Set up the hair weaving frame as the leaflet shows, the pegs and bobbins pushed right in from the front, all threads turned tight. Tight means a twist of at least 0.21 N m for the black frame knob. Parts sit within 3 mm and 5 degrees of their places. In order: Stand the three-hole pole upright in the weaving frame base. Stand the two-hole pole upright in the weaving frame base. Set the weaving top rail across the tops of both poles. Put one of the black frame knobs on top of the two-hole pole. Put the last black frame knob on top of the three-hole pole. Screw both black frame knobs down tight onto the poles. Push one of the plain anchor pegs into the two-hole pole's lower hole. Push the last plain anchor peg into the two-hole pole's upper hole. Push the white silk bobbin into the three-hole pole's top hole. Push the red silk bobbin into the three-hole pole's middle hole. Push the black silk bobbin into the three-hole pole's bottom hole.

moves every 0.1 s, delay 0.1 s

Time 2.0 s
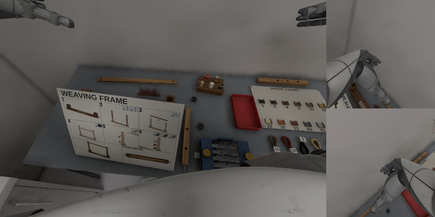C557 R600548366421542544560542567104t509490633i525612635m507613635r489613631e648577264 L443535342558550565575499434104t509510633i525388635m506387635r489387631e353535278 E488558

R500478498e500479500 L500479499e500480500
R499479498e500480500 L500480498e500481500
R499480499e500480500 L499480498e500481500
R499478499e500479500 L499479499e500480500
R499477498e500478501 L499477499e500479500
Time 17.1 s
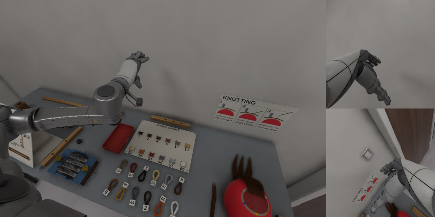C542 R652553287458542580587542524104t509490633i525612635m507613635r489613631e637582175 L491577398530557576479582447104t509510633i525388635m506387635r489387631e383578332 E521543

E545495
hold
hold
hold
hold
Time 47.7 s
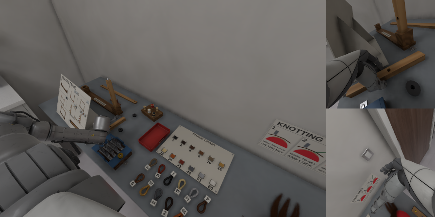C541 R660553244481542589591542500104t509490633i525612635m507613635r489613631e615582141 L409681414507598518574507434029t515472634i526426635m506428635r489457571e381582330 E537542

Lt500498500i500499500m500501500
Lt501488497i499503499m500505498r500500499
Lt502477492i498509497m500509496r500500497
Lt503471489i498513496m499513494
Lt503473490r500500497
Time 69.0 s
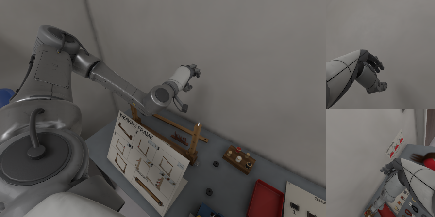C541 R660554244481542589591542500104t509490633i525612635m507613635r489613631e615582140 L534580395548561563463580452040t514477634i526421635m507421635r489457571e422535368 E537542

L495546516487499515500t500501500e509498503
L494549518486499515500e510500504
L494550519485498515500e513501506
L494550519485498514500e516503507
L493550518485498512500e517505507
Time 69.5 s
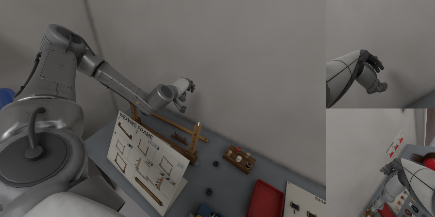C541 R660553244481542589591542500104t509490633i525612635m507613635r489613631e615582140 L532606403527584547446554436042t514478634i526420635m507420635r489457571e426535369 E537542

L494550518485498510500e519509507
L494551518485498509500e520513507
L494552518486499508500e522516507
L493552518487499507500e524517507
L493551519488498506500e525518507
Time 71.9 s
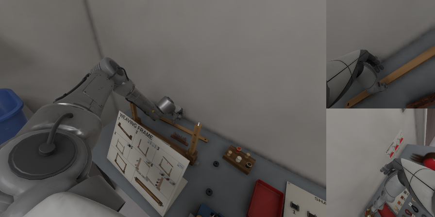C541 R659554244481542589591542500104t509490633i525612635m507613635r489613631e615582140 L525671423500600500442500419042t514478634i526420635m507420635r489457571e450561374 E537542

L500517499
L500520500
L499519500
L500515499
L499511499
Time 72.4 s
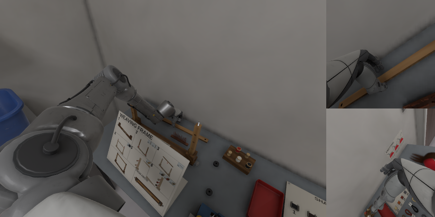C541 R659554244481542589591542500104t509490633i525612635m507613635r489613631e615582140 L525679422500600500441500419042t514478634i526420635m507420635r489457571e451569373 E537542

hold
L499501499
hold
hold
Lt500497500i500503500m500503500
L500502499t501493500i500506500m500507500
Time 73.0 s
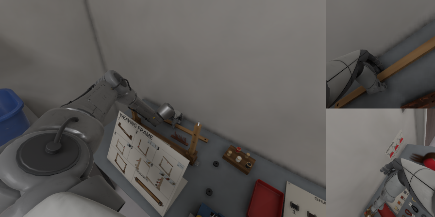C541 R659554244481542589591542500104t509490633i525612635m507613635r489613631e615582140 L525682423500600500442500419042t514478634i526420635m507420635r489457571e452572372 E537542

Lt502490500i500509500m500510500
Lt502488500i500511500m500511500
L500502500t502489500i499505500m500505500
Lt501494500i499505500m500498500
Lt500497499i500501500m500499500
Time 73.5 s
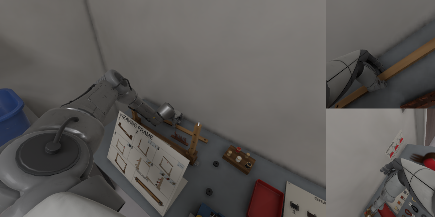C541 R660554244481542589591542500104t509490633i525612635m507613635r489613631e615582141 L525682423500600500442500419025t515473635i526432635m507432636r489457571e452572373 E537542

Lt501493498i500502499m500504499
L499502500t501488497i499504499m500507498r500499497
Lt502485497i499505499m500507498r500500497
Lt501486497r500500497
Lt501486497r500500497
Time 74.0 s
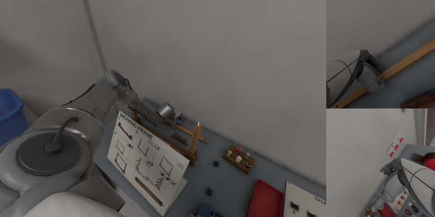C541 R660554244481542589591542500104t509490633i525612635m507613635r489613631e615582140 L525682423500600500441500419022t515472634i525433635m507433635r489457568e452572373 E537542

Lt501486497r500500497
Lt501486496r500499497
Lt501486496r500499497
Lt501486497i499505498r500499497
L499500500t501487497r500499497
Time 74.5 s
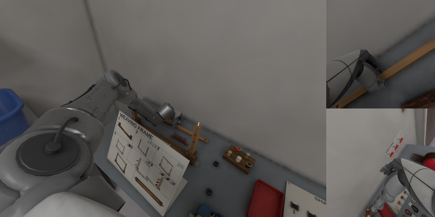C541 R660554244481542589591542500104t509490633i525612635m507613635r489613631e615582140 L525682423500600500442500419022t515471634i525434635m507433635r489456563e452572373 E537542

L499493500t501487497
L499483500t501487497r500499498e500484504
L499471499500499499500t501487497r500499499e497472505
L496461496501498499500t501487497e492465505
L492453490505497499500t501487498m499506498r500499500
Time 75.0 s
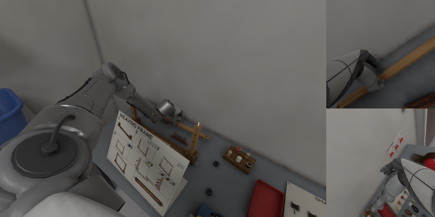C541 R659553244481542589591542500104t509490633i525612635m507613635r489613631e615582140 L525673422501600500442501418022t515471634i525433635m507433635r489454560e450565373 E537542

L489448485508495499500t501487497
L486446482507494499500t501487497
L485446481505495500500t501488497e477462495
L485445481503497501500t500488497m500506497e482457494
L486444482501498503500t500488497
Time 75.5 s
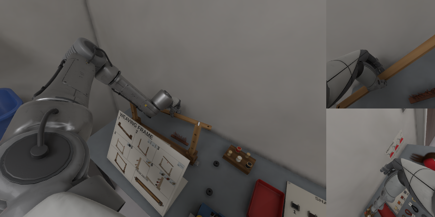C541 R659553244481542589591542500104t509490633i525612635m507613635r489613631e615582140 L519647415502599512449511415022t515471635i525433635m506433635r489453560e437545373 E537542

L486443483500501503500t500488497
L484444483499504501500t500488497
L483443484500507499500t500488497e466466478
L482444483500508498500t500488497e460473474
L480447481498507497500t500488497e457482471
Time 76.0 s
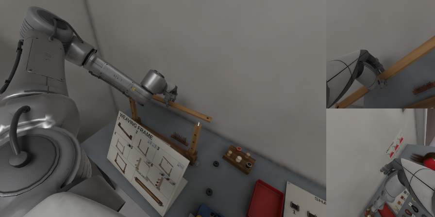C541 R659553244481542589591542500104t509490633i525612635m507613635r489613631e615582140 L510615406502599514445513418022t515471635i525433635m506433635r489453560e421524365 E537542

L478452479496505497500t500488497
L476467478492503501500t500487497
L477483479490502504500t500487497
L485500485492501504500t500488497
L493511493495501503500t500488497
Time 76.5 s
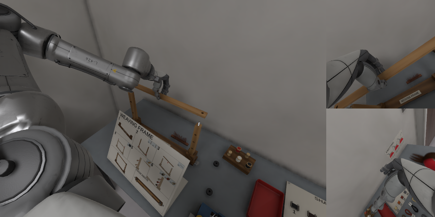C541 R660553244481542589591542500104t509490633i525612635m507613635r489613631e615582140 L500597396503600504439505421022t515471635i525433635m506433635r489453560e402517351 E537542

L497511498t499488497
L498505499t499488497
Lt499488497
L498499498t499488497
Lt499488497
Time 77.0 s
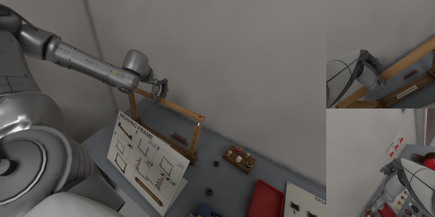C541 R660553244481542589591542500104t509490633i525612635m507613635r489613631e615582140 L498601393500600500439500421022t515471635i525433635m506433635r489453560e402518351 E537542

Lt499488497
Lt499488497
Lt499488497i500505499
Lt499488497
L500501499t499488497
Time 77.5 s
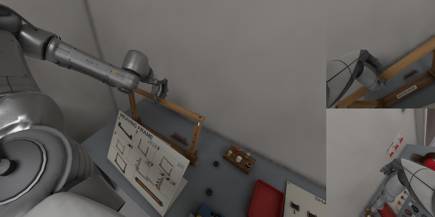C541 R660553244481542589591542500104t509490633i525612635m507613635r489613631e615582140 L498601393500600500439500421022t515471635i525433635m506433635r489453560e402518351 E537542

L501503500500501500500t499488497
L501503501t499488497
L500502500t499488497
L500501499t499488497
L500501499500501500500t499488497
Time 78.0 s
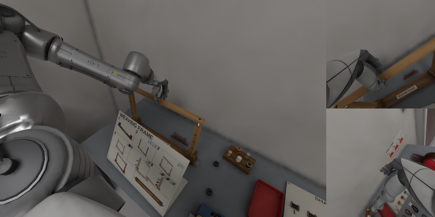C541 R660553244481542589591542500104t509490633i525612635m507613635r489613631e615582140 L498603394500600500438500422022t515471635i526433635m506433635r489453560e403518352 E537542

Lt499488497
Lt499488497
Lt498488497
Lt498488497i499506498
Lt498488497
Lt498488497
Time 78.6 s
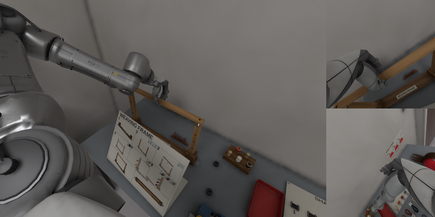C541 R660553244481542589591542500104t509490633i525612635m507613635r489613631e615582140 L499603394500600499437500422022t515471635i526433635m506433635r489453560e403518352 E537542

Lt498488497
L499500500t498488497
L499502500500499499500t498488497
L499503500t498488497
L499503499t498488497
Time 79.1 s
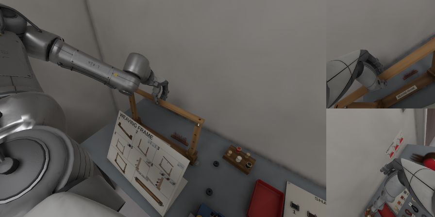C541 R660553244481542589591542500104t509490633i525612635m507613635r489613631e615582140 L499604394500600499438500422022t515471635i526433635m506433635r489453560e403518352 E537542

L499502499t498488497
L499501499t498488497
L499501499t498488497
Lt498488497
Lt498488497
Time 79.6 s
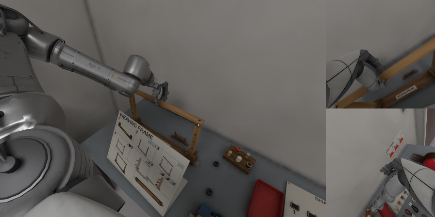C541 R660553244481542589591542500104t509490633i525612635m507613635r489613631e615582140 L499606394501600499438500422022t515471635i526433635m506433635r489453560e403519353 E537542

Lt498488497
Lt498488497
Lt498488497
Lt498488497
Lt498488497
L499500500t498488497
L499504499t498488497
L499508499t498488497
L499509499t498488497
L499507499t498488497
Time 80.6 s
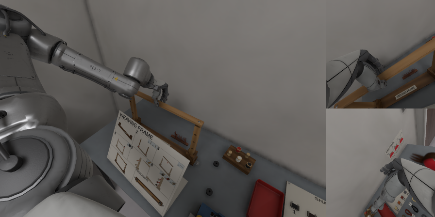C541 R660553244481542589591542500104t509490633i525612635m507613635r489613631e615582140 L499608394501600499438500422022t515471635i526433635m506433635r489453560e404520353 E537542

L499504499t498488497
L499502499t497488497
Lt497488497
Lt497488497
Lt497488497
Lt497488497
Lt497488497
Lt497488497
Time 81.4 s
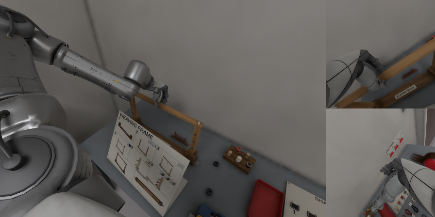C541 R660553244481542589591542500104t509490633i525612635m507613635r489613631e615582140 L499610394501600499438500422022t515472635i526433635m507433635r489453560e404521354 E537542

L499500499t498491498i500504499m500505498
Lt499497500i500501500m500502500
Lt500501500i500499500m500499500
hold
L499499500i500499500m500499500
L499494500t500501500i500499500m500499500
L499487500t500503500i500497500m500497500
L499478499t499506499i500492500m500492500r500501503
L500472497499502501500t499507499i500489500m500489500r500503506
